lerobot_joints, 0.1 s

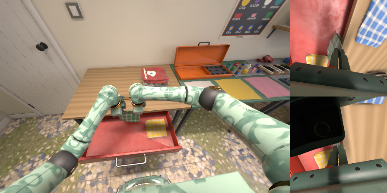R joints 75 15 -88 89 84 -92 14, 500 -3 835, 22 9 -97, 98 0 22, 4. L joints 37 8 -35 98 69 -130 -5, 503 86 836, 22 -10 -97, 98 -1 22, 5. Torso joints 312. Base. Head -8 48. Camera 155 -11 1346, 66 -9 -74, -14 -99 0
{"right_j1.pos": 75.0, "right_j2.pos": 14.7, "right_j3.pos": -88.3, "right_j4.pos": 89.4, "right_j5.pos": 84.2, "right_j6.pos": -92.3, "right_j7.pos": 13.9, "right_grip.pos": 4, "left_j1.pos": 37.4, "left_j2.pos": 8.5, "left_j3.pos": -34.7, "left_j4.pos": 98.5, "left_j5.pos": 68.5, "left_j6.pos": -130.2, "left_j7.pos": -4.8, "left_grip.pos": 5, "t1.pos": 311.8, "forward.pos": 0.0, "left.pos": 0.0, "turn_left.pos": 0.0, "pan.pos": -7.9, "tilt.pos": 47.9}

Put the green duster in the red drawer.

{"right_j1.pos": 74.0, "right_j2.pos": 14.9, "right_j3.pos": -88.5, "right_j4.pos": 89.2, "right_j5.pos": 82.5, "right_j6.pos": -91.0, "right_j7.pos": 13.3, "right_grip.pos": 1, "left_j1.pos": 36.8, "left_j2.pos": 9.0, "left_j3.pos": -35.3, "left_j4.pos": 98.1, "left_j5.pos": 66.6, "left_j6.pos": -127.3, "left_j7.pos": -6.6, "left_grip.pos": 6, "t1.pos": 311.9, "forward.pos": 0.0, "left.pos": 0.0, "turn_left.pos": 0.0, "pan.pos": -8.0, "tilt.pos": 48.0}
